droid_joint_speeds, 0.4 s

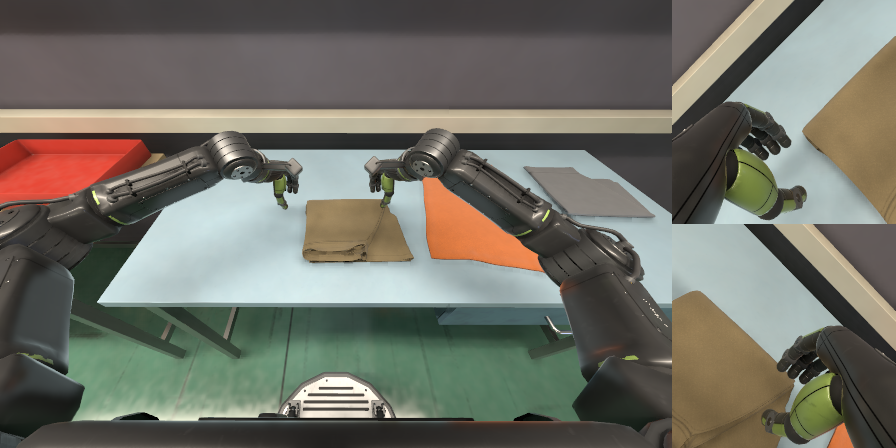R joints 66 37 -58 103 49 -78 42, 554 -115 976, 4 6 -100, 96 26 5, 44, tips 15 18 124, 21 76 125, 4 76 125, -12 77 122, -28 79 109. L joints 79 43 -76 104 55 -68 50, 551 127 974, 4 -6 -100, -97 24 -5, 44, tips 15 -17 125, 21 -76 125, 4 -76 125, -13 -77 122, -28 -79 110. Torso joints 411. Base. Head 0 49. Camera 102 0 1377, 66 0 -75, 0 -100 0

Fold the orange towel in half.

[0.21, -0.44, -0.01, -1.14, 0.04, 0.22, -0.44, 0.55, 0.000, 0.000, 0.000, 0.000, 0.000, 0.000, 0.000, 0.000, 0.000, 0.000, 0.000, 0.000, 0.000, 0.000, 0.000, 0.06, -0.45, -0.01, -1.03, 0.14, 0.15, -0.39, 0.54, 0.000, 0.000, 0.000, 0.000, 0.000, 0.000, 0.000, 0.000, 0.000, 0.000, 0.000, 0.000, 0.000, 0.000, 0.000, 0.000, 0.000, 0.000, 0.000, 0.00, 0.00]
